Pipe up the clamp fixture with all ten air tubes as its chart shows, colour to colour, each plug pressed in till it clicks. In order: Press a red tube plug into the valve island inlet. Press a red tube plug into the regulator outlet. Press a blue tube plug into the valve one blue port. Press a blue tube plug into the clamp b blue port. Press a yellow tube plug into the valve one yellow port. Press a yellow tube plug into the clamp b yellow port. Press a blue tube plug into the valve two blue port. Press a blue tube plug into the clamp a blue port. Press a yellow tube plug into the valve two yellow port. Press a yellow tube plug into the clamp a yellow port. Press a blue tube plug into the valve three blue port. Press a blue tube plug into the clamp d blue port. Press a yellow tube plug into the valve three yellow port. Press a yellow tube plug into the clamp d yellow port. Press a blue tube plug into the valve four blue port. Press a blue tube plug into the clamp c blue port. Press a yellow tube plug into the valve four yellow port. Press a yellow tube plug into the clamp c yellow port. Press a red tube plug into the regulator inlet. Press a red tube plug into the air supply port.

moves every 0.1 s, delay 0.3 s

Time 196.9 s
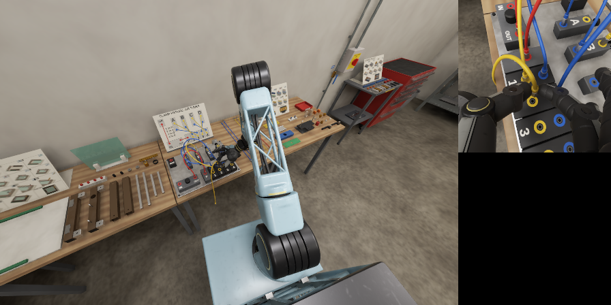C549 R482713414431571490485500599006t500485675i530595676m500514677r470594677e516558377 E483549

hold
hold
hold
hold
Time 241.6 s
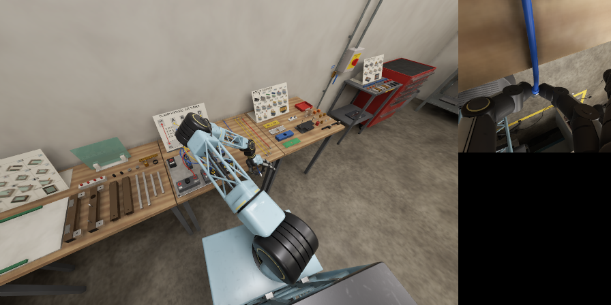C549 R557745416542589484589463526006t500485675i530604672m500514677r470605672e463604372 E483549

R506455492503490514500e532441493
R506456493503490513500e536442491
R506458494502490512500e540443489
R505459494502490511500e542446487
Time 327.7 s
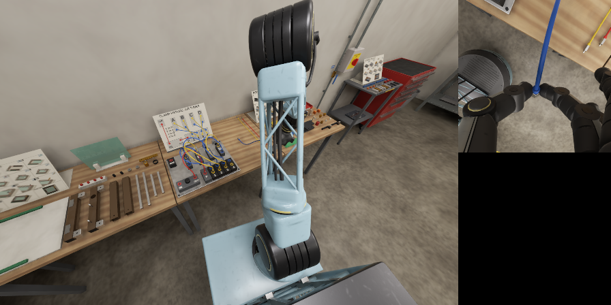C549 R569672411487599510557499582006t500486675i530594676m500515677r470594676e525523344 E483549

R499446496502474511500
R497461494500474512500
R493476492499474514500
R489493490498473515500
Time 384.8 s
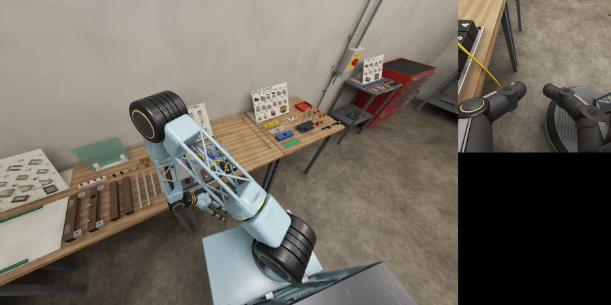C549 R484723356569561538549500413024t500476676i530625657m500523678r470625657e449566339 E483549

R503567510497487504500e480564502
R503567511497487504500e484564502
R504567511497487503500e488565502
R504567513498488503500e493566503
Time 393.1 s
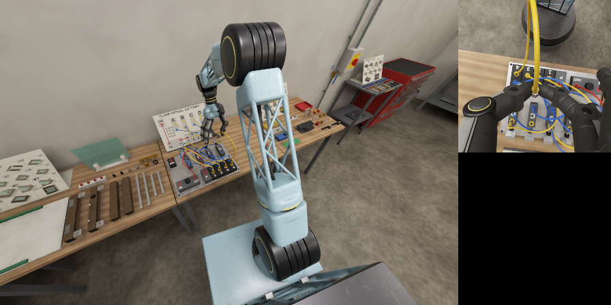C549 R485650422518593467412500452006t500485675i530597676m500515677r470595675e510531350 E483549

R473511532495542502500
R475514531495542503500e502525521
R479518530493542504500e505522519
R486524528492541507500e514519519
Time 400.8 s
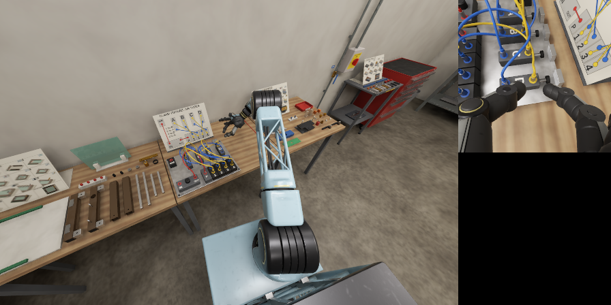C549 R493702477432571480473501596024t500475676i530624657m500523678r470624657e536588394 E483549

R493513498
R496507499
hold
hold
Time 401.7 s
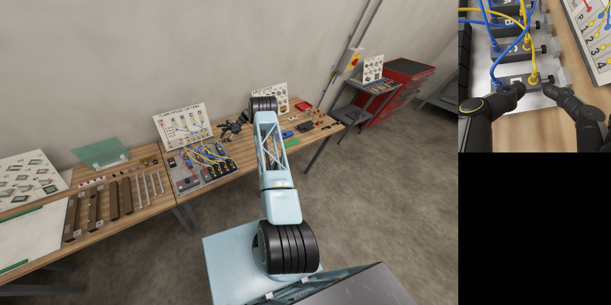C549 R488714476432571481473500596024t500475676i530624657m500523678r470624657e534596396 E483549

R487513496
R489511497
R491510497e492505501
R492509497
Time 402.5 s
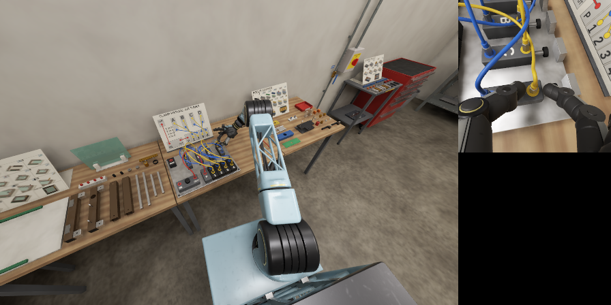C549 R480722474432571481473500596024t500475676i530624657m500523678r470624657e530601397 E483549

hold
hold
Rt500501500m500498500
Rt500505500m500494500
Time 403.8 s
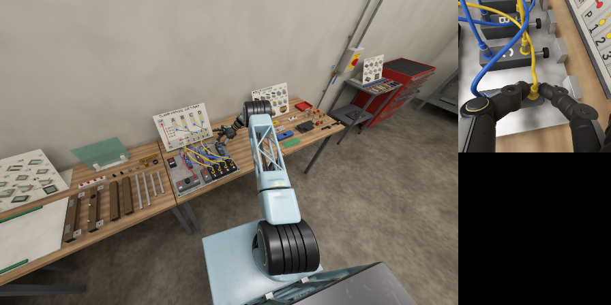C549 R479724474432571481473500596010t500481676i530624657m500515679r470624657e529602397 E483549

Rt500522489i500492506m500465480r500492506
Ri500492506r500492506
Ri500492505r500492505
Ri500492505r500492505
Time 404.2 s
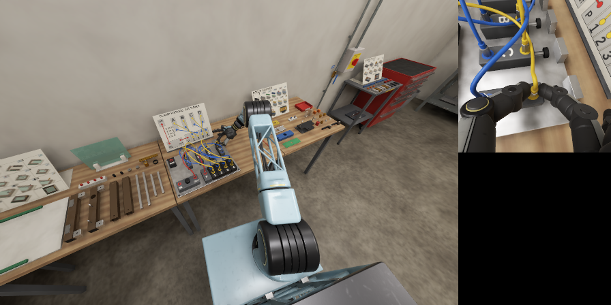C549 R479724474432571481473500596006t500483675i530618663m500513678r470617663e529602397 E483549

Ri500492505r500492505
Ri500492505r500492505
Ri500492504r500492504
R500498500
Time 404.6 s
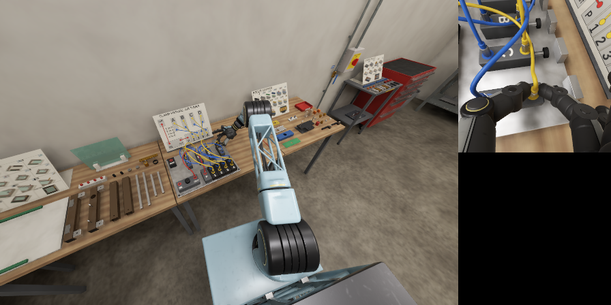C549 R479724474432571481473500596006t500484675i530609669m500513678r470608669e529602397 E483549

Ri500495502
Ri500496502r500497501
hold
hold
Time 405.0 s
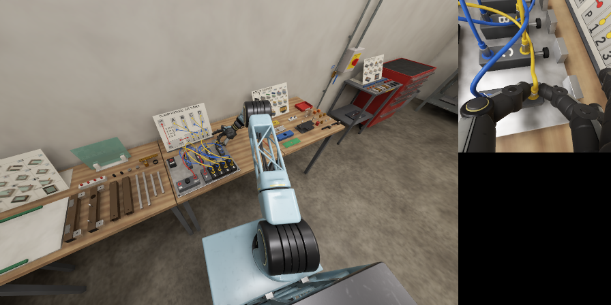C549 R479724474432571481473500596006t500484675i530599674m500513678r470599675e529602397 E483549

R500499500501500500500
R500501499502500500500
R500503499503500500500
R500505498504500500500
R500506498504500499500
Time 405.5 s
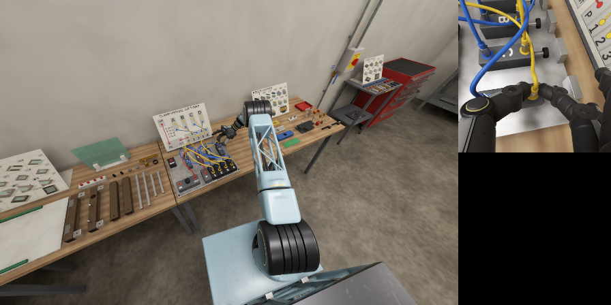C549 R479724474432571481473500596006t500483675i530594676m500513678r470595676e529601397 E483549

R500506498503500499500
hold
R500505499
hold
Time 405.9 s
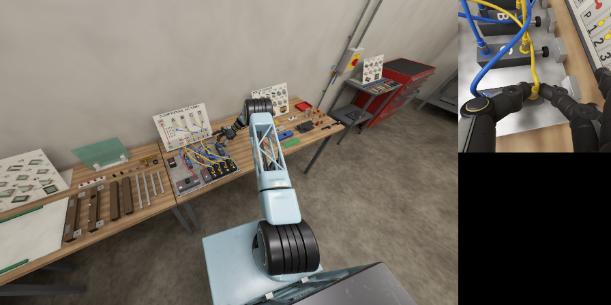C549 R479724473432572486473494596006t500484674i530594677m500513678r470595676e529599397 E483549

hold
R500503499t500511496m500481492
R500500499t500499500m500499500
Rm500501500
hold
Rt500500499m500500499
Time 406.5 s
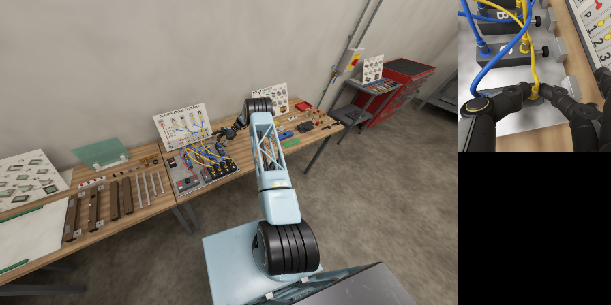C549 R479724473432572486473493596006t500484674i530594677m500513678r470595676e529598397 E483549

Rt500499500
Rt500495500i500502499m500503499r500502499
R500500500t500493501i500516492m500506500r500515492
Rt500493501i500517491m500507500r500517491
Rt500497501i500516490m500503500r500516490
R502498500i500513491r500515489
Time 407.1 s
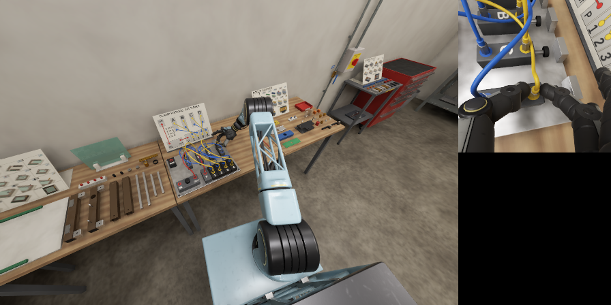C549 R479724473432572486473494596013t500481674i530595676m500517678r470595676e529598396 E483549

R504496501i500513490m500499500r500513490
R507492502i500510492r500509493
R510489504r500505496
R514484508499500499500i500504496
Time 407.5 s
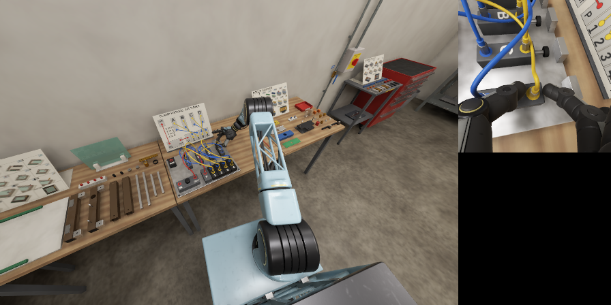C549 R479724473432572486473494596023t500476675i530614666m500522678r470614665e530598396 E483549

R518480512
R521475516498500499500r500501499
R523473519497500498500i500504496
R521474519497500498500i500503497
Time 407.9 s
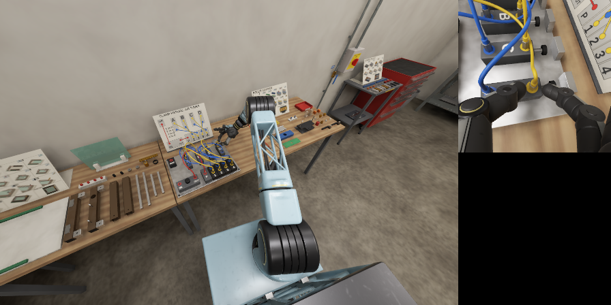C549 R483720475433573486473494596023t500476676i530622659m500522678r470624658e531596396 E483549

R517478516498500499500
R513485511499500499500
R509490507499500499500
Ri500503497
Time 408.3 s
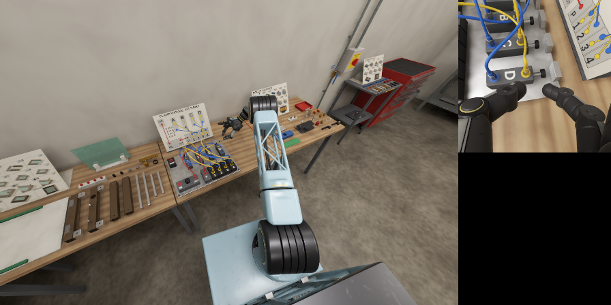C549 R492709482435574483474498596023t500476676i530621660m500522678r470624657e534596396 E483549

R501499501
hold
Ri500503497
hold
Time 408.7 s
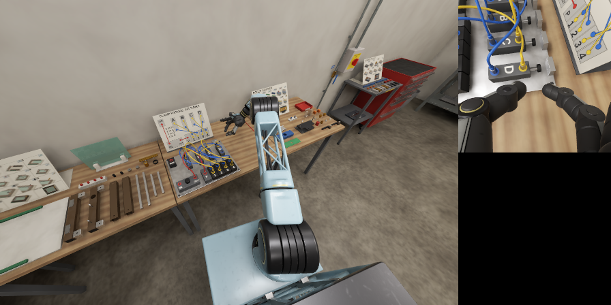C549 R496704485436574482474500596023t500476676i530620661m500522678r470624657e536597396 E483549

Ri500503497
Ri500503497
R500501500i500506494
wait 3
R504498501500502499500t500501500
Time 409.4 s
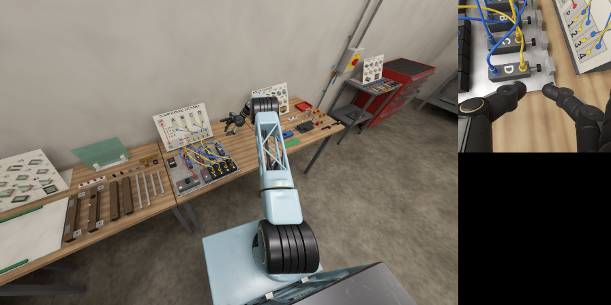C549 R496704486436574482473500596023t500476676i530617663m500522678r470624657e536597397 E483549

R509497504500505498500t500502499i500505495m500496499r500499501
R517494507501510496500t500501500i500506495m500499500r500501500e499481494
R524492511501515493500t500502499m500497499r500500501
R532489515501521490500t500507498i500503498m500490496r500495504
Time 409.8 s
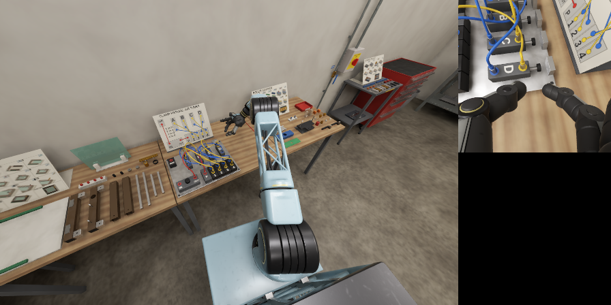C549 R497704486436575483474500597022t500476676i530619662m500522678r470624657e536597396 E483549

R539490517500525488500t500501501i500503497m500499501r500499500
R543492516499527487500t500502501m500500502
R543495515498527486500t500501500i500501499m500499500r500502498
R542499513497528485500t500510497i500495504m500485494r500497503
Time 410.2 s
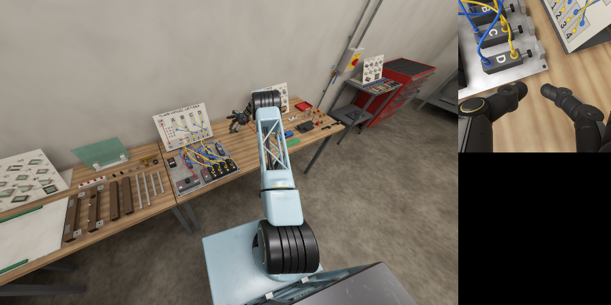C549 R507701491441581497495501600016t500478675i530623659m500517676r470623658e536588394 E483549

R542502511495528485500t500502500i500501500m500498500r500501500e473495496
R543506509494527485500t500502501m500501502
R543509508493526485500t500500501i500502499m500501501r500501500
R545512506493524486500t500499501i500502499m500502502r500500499
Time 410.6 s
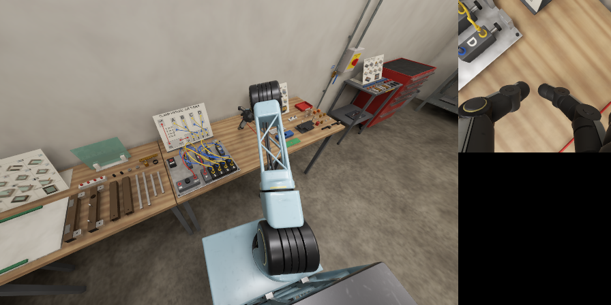C549 R526699497459590514535501594007t500482675i530623658m500512676r470623658e532579390 E483549

R547515504494522486500t500502501m500498501
R549520503495520486500t500503501
R548524502496517486500t500504500m500496500
R544528500496514487500t500505500m500495500r500501500
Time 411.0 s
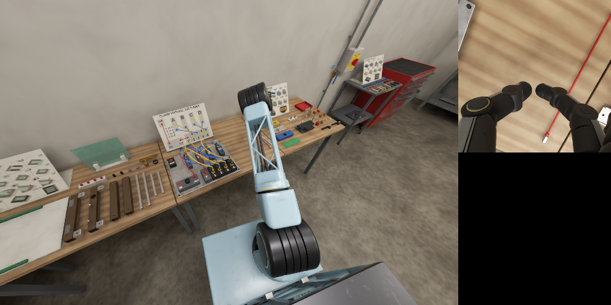C549 R545703500484597515568500574004t500484675i530625657m500511677r470623658e524584392 E483549

R537529499497511490500t500505500
R526528498498507493500t500506498i500501499m500492497r500498502e497531505
R517524498499504495500t500514493i500498502m500479489r500493506e497525504
R507518499500502497500t500510496i500489508m500485493r500493506e498516503
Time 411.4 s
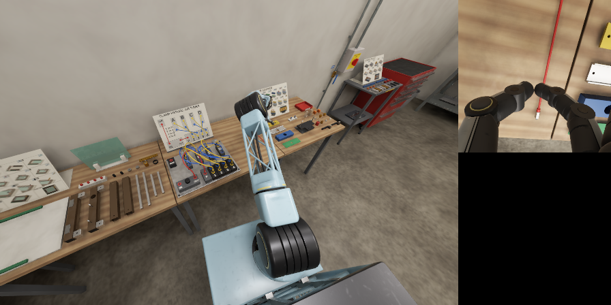C549 R565712501505599510583490554000t500487676i530623659m500509678r470625656e522597395 E483549

R504511500500501498500t500503499i500490508m500495498r500492506e500509501
R502506500t500502499m500496499r500492506
R500502500t500502499i500501499m500496499r500492506
Ri500504497m500496498r500492505
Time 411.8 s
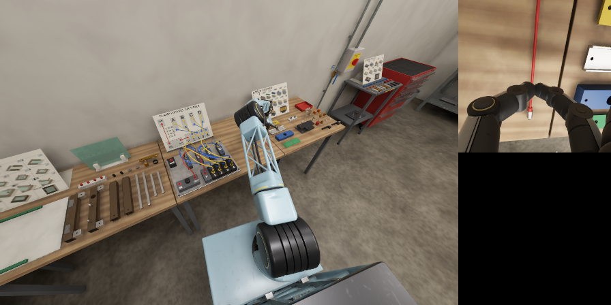C549 R574722500513599507587485548000t500490675i530619662m500507678r470620661e523607398 E483549

Ri500505496r500495503
R500501500i500506495m500496498r500498501
R500505500r500501499
R501510500501500499500r500502499
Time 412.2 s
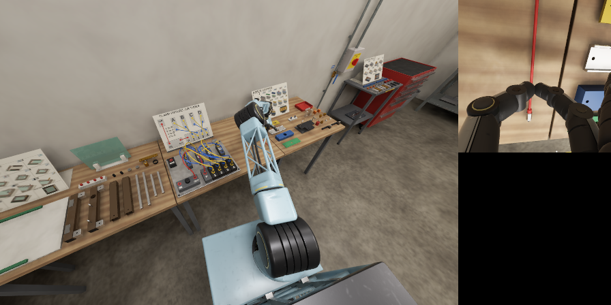C549 R574723501514599507586485548000t500489676i530610669m500508678r470611668e523608398 E483549

R502519500502500498500t500502498
R502525500502501497500
R502527500501501497500t500502499
R501522501501500498500t500502499i500506495m500497498
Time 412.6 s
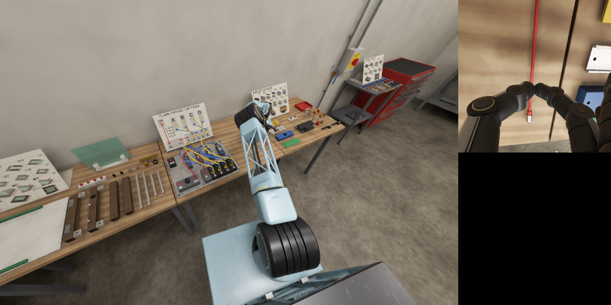C549 R574724501514599507586484548000t500489676i530610668m500508678r470609669e523609398 E483549

R501516500501500499500
R502509498m500497499
R504505492
R508505485t500509496i500507495m500485493r500501499
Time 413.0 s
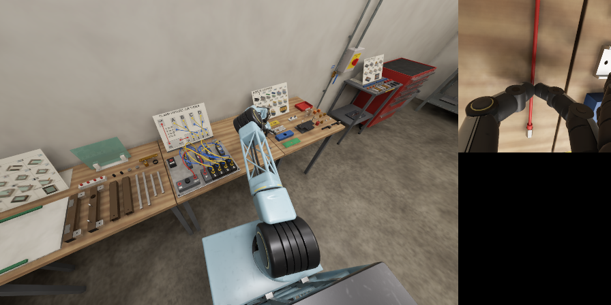C549 R575735501518598509586480547000t500488675i530610669m500508678r470610668e522617399 E483549

R513504476t500517492i500505496m500471484r500498501
R517504468t500521489i500501499m500465478r500493504
R520503464i500497502m500465479r500492505
R520503463i500492505r500492505e498476495
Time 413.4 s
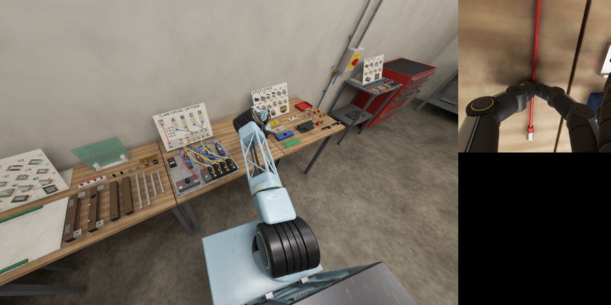C549 R576737498518598510586479547000t500490674i530611668m500509678r470610668e521615399 E483549

R520503463t500520490i500492505r500492504
R519502463i500493504r500494503
R520502463t500521490i500493504m500464479r500495502
R520502463i500494503r500496502
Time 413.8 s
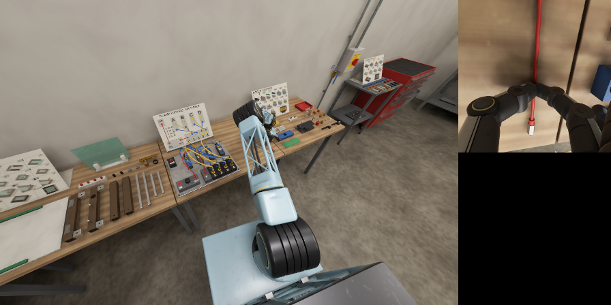C549 R584737485518598511586479547000t500492673i530611668m500508677r470603672e521604397 E483549

R520502464i500494503
R518503466i500496502
R515503472i500496502
R510503480i500496501m500463478
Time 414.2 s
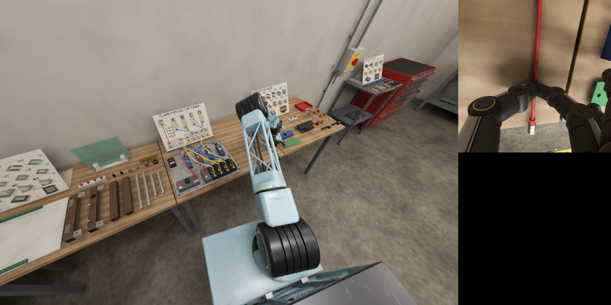C549 R592737470518598511586479547000t500492674i530602673m500508678r470596675e524594395 E483549

R505503489i500497501
hold
hold
Ri500499500
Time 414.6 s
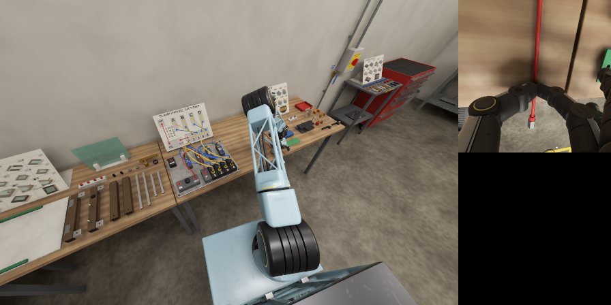C549 R598737459518598511586479547000t500493674i530596676m500509678r470595676e529587393 E483549

R500502498
R500500498
R501496498500500499500t500520490i500501500m500464479
R501491496500502499500t500513493i500508496m500473485r500508496
R502487491500504498500t500504498i500517491m500489494r500519490e486494497
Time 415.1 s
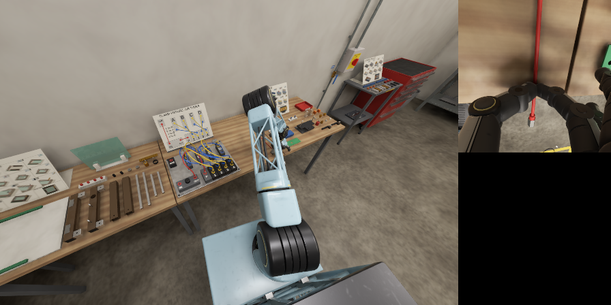C549 R598737458518598510586480547000t500493674i530594676m500509678r470594676e530587393 E483549

R504489482501509495500t500493501i500522487m500504500r500523486
R505494474501513493500t500496501i500517489m500502500r500520486
R507499468500516492500t500493501i500514490m500505500r500514489
R509502467500516492500t500497501i500510492m500502500
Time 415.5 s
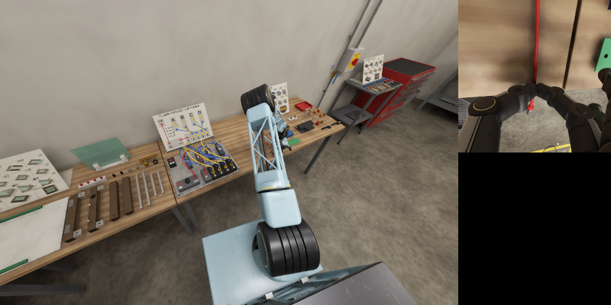C549 R599735457519598510587479545000t500492674i530598674m500508678r470598675e527585392 E483549

R508507473500514493500t500494500i500506495m500505500
R506510481500510494500t500492500m500507500
R503512489499505496500t500491500i500502498m500509500
R500510496
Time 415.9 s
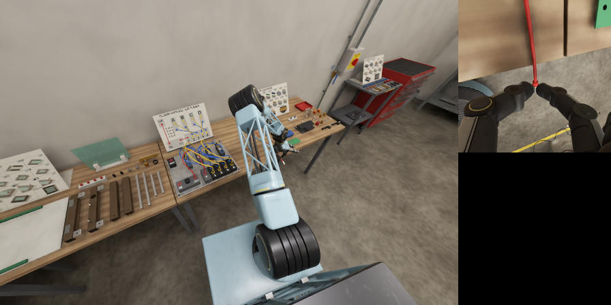C549 R602733444531595506592469525004t500485676i530623659m500513678r470624658e515586391 E483549

hold
Rt500498500
hold
hold
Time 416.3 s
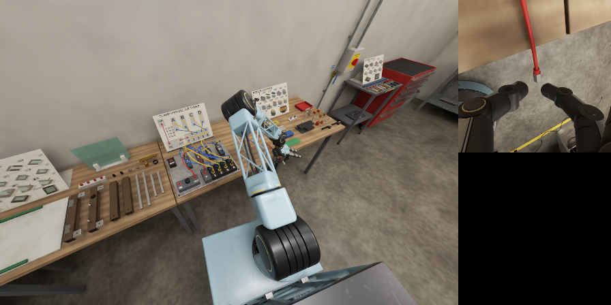C549 R604737438537593502592464516020t500477676i530623659m500521678r470624658e509592391 E483549

R499499503498500500500
R498498505495500499500
R497496510491499497500
R495495513487499496500
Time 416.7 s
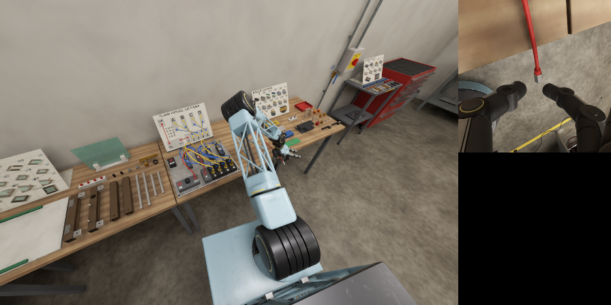C549 R603737438537593502592463516023t500476676i530623659m500522678r470624658e509592392 E483549

R494493515485499495500
R495494514486499495500
R496495510489499495500
R498497506493499497500
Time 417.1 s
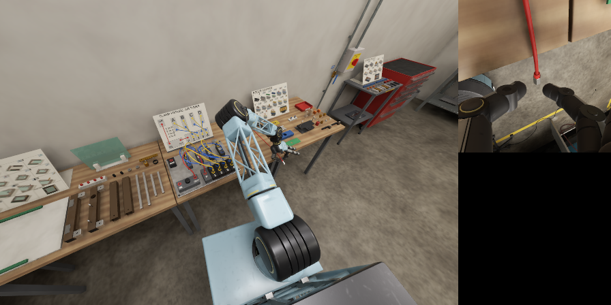C549 R602735443540591489590463523023t500476676i530623659m500522678r470624658e502602392 E483549

R498498503
R500499501499500499500
hold
hold
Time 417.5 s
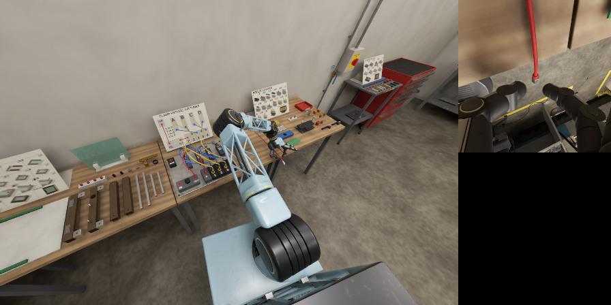C549 R601733446545586477588462529023t500476676i530623659m500522678r470624658e498613393 E483549

R503503499
R505507498
R507511496
R508514496501500500500e503511502
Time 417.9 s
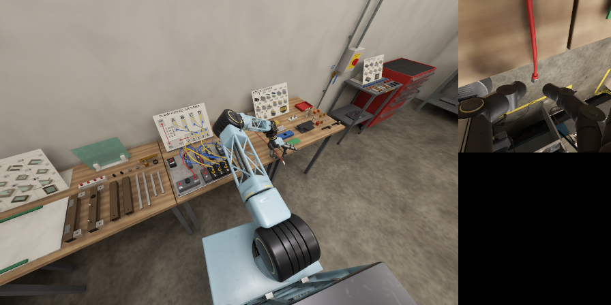C549 R601733446546586477587461529023t500476676i530623659m500522678r470624658e498614393 E483549

R509514496e503512502
R507513496e504509502
R506511497e505506502
R506511496e505506502
